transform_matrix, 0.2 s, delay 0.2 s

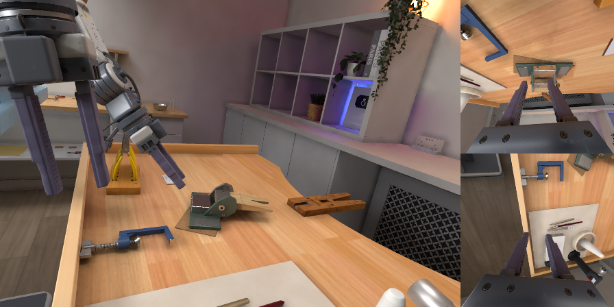R 506 -567 197, 20 -8 -98, 96 -17 21, 36. L 688 -327 89, 62 -20 -76, 26 96 -4, 42. Camera 526 -868 321, 44 85 -27, 90 -42 14
right matrix: 0.181 0.963 0.198 0.506 0.982 -0.168 -0.082 -0.567 -0.046 0.210 -0.977 0.197; gripper: 0.036
left matrix: -0.744 0.261 0.615 0.688 0.175 0.964 -0.198 -0.327 -0.645 -0.039 -0.763 0.089; gripper: 0.042

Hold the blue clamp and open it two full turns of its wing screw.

right matrix: 0.652 0.674 0.347 0.503 0.671 -0.726 0.149 -0.545 0.353 0.136 -0.926 0.201
left matrix: -0.870 0.039 0.491 0.593 -0.029 0.991 -0.130 -0.378 -0.492 -0.127 -0.861 0.080; gripper: 0.018
